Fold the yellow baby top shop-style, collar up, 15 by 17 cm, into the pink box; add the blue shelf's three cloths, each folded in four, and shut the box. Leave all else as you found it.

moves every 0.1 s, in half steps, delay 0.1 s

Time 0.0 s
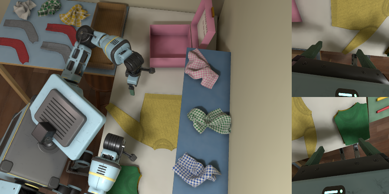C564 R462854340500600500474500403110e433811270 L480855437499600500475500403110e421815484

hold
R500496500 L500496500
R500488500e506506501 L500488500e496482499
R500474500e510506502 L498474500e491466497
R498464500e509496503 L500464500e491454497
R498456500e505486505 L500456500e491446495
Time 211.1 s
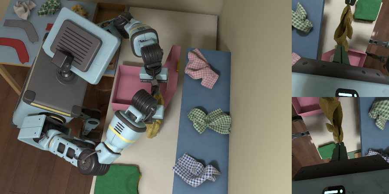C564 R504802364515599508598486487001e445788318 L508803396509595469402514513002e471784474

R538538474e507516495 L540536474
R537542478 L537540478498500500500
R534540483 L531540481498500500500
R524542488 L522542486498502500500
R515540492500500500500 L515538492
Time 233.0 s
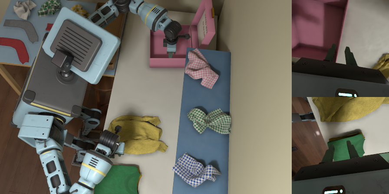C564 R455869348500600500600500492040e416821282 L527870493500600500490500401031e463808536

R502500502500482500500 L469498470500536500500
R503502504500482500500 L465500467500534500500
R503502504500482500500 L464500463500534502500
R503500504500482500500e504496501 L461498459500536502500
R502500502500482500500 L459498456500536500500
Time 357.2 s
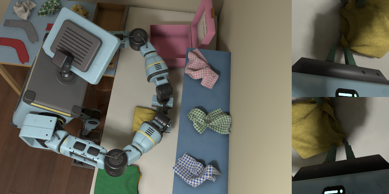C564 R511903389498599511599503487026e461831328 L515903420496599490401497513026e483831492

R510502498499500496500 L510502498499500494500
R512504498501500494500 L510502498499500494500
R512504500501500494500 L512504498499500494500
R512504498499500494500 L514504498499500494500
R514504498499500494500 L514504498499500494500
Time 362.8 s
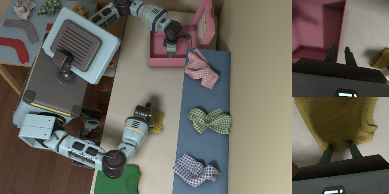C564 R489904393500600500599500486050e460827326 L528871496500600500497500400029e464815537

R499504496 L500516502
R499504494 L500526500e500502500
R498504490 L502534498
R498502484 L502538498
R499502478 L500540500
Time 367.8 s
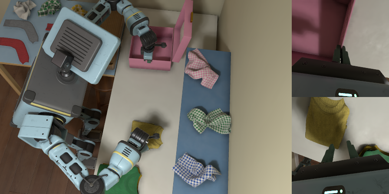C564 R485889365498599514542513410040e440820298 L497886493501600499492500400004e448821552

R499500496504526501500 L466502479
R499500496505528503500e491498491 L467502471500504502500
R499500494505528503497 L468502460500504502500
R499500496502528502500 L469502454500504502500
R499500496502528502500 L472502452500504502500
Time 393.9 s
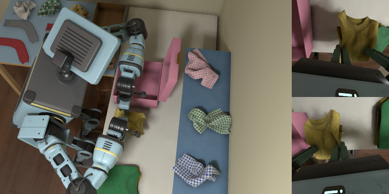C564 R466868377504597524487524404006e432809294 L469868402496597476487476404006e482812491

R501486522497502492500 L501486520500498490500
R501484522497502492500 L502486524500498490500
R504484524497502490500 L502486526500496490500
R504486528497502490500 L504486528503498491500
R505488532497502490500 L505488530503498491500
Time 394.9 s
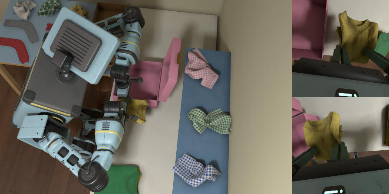C564 R469862395517597518487520403006e446800310 L471863420512597478487480403006e478806507

R510500563e536482565 L510500563502498498500
R511500569500502498500 L510500567502500498500
R511500573498502498500 L511502571502500498500
R512500575 L511502573502500498500
R512500577499500496500 L512500575502500498500
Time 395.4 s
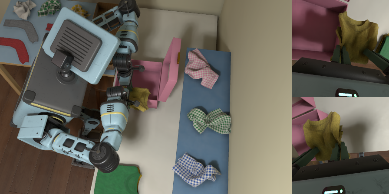C564 R472862413519597516487519403006e455797329 L474863438515597479487481403006e470809526

R512502575499500496500 L514500575502498498500e452508570
R511502573 L513500573502498498500
R511502571498500498500e514492577 L513500569502500498500
R510502567 L510502565502500498500
R509500561499502496500 L509502561501500496500
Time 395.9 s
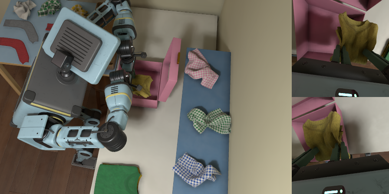C564 R475863433522597514487517402006e461796350 L477864457517597480487482402006e457813544

R508502553499502496500 L510502553
R507502547 L509502545504498497500
R508502537498500498500 L507502535504498497500
R506502527 L506504527
R505508519500500498500 L505508519502500498500
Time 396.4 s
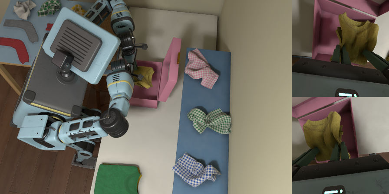C564 R477864445524596512487516402006e462797362 L479864469519596482487484402006e447817552

R504514516500500498500 L506512515
R504520512500500498500 L506520511500500498500
R503526510498500498500 L503526510500500498500
R503528508 L503530508
R503530504500500498500e502508512 L503528504500498498500
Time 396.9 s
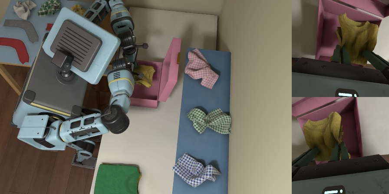C564 R478869448525596511487515402006e462800367 L480870472521596482486485402006e444820555

R502530502 L502528502
R500530500 L500530500
R500532500 L500534500
R500534500 L500534500
R500534500 L500534500e502504500
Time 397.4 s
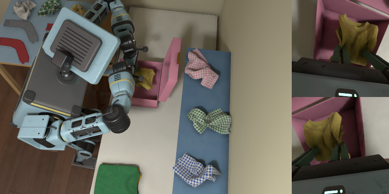C564 R478878448526596511487515402006e463804368 L481879472522596482487485402006e444823555

R500536500 L500534500
R500534500 L500532500
R500532500 L500532500
R500530500e501508508 L500530500
R498526500 L500526500
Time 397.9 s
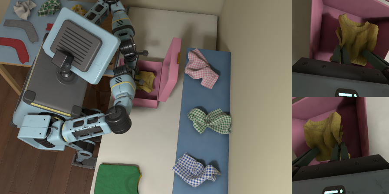C564 R478887448526596511487515402006e464808370 L481888472522596482487485402006e445825555

R500520500 L500522500
R500516500 L500516500
R500508500 L500508500
hold
hold
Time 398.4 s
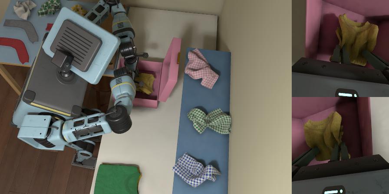C564 R478891448526596511487515402006e465810370 L481891472522596482487485402006e445827554

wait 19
R498504498500500502500 L498504500500502502500
R496508499499500504500 L496508501501502504500
R496510499499500506500 L496510503501500506500
R494512501501500506500 L494512503503500506500
R494514499501500506500 L494514503503500506500
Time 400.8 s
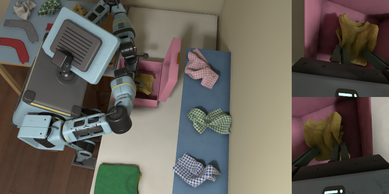C564 R477892448523597511487514402006e465812370 L480893473519597483487485402006e446827554

R494514499 L494514503501500506500
R494512499501500506500 L494512503501502506500
R494510499501498506500 L494510503501502506500
R496508499501498506500 L496510501
R496508499499500506500 L496508501503500504500
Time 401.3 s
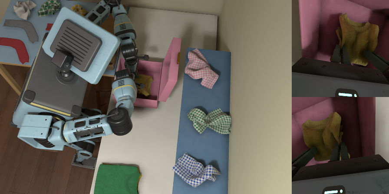C564 R476896448518598512487514402006e466815369 L478896473514598484487485402006e447828554

R498506500499500506500 L498506502503500506500
R498504500499500504500 L498502502503500506500
R500502498499500504500 L498502502503500504500
R498500498499498504500 L500502500503500504500
hold
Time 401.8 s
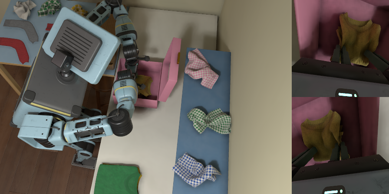C564 R475897447513599511487513402006e466816369 L478897474510599486487487402006e448828553

R500500500
hold
hold
R500502498498500502500 L500500502502500502500
R499502496496500503504 L501500504504500501504
R499502496496500503500 L501502504504500501500
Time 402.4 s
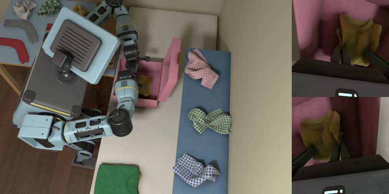C564 R475897447511599510487511401010e466817369 L478898474508599488487489401010e449828552

R499500496496500503505 L499502504504502501505
R499502496496500503500 L501502506504502501500
R499502496496500503505 L501502506504500501506
R499502494496500503500 L501502506504500501500
R499502494496500503506 L501502504504500501505
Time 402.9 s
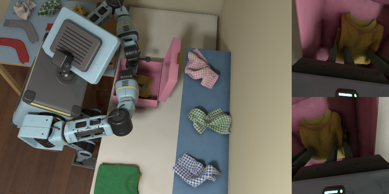C564 R475897446509599507487508401020e466817370 L478898476507599491486492401021e450828551

R499502494496500503500 L501502506
R499502494 L501502506504500501500
R501502492498500500500 L501502508
R501502492498500502500 L501500508
R499500492498500502500 L502500510502500502500
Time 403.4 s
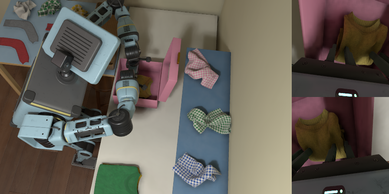C564 R475898444507600504487505401026e466818369 L478899477506600494486495401026e450828551

R499500492498500502500 L501500508
R499500492 L501500506
R499500492498500502500 L501500506502500502500
R497494496 L501494504
R500486498e498484502 L500486502
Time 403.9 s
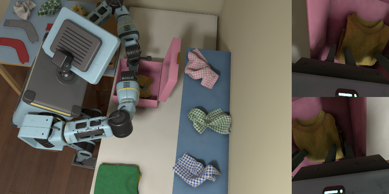C564 R474898442505600503487504401026e466817368 L478898479504600496486496401026e449828552

R500474500 L500474502e496488503
R498462500 L498462500e496480503
R498452498 L498454500e496478501
R498450498500500502500 L498450502500500502500
R500448500 L498448502
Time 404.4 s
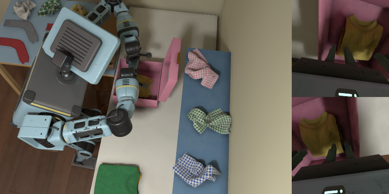C564 R474887442505600503487504401026e465810367 L478888479504600496486496401026e448823553

R500448500 L498448502
R500452498 L498454502
R497458496500500502500 L498458502500500502500
R497466492498500502500 L499464504502500502500
R494470485498500502500 L499470508502500502500
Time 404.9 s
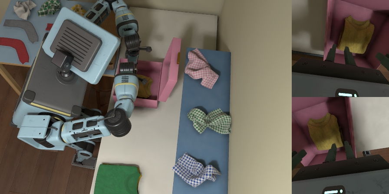C564 R474875441504600503487503401026e464805365 L478876480503600496486497401026e447820553

R490472475498500502500 L496472515502500502500
R487474466 L495470523
R483474458498500502500 L494472527502500502500
R481474452498500502503e491478457 L494472529
R482476448e488476451 L492476529502500502500
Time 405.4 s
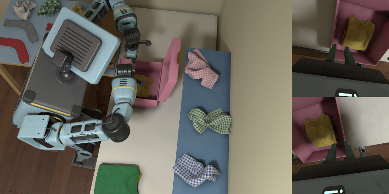C564 R470868432502600502487502401026e463800355 L477868486502600498486498401026e442819556

R482478448498500502500 L492478529
R483480452 L494480529502500502500
R483482456498500502500 L494482527
R487486466498500502500 L495484523502500502500
R490490475498500502500 L496488517
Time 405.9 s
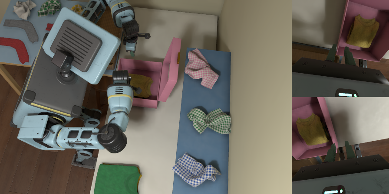C564 R466863420501600501486501401029e460797345 L475863493501600499486499401026e437819559

R494494485 L499494508
hold
R500500500
hold
hold
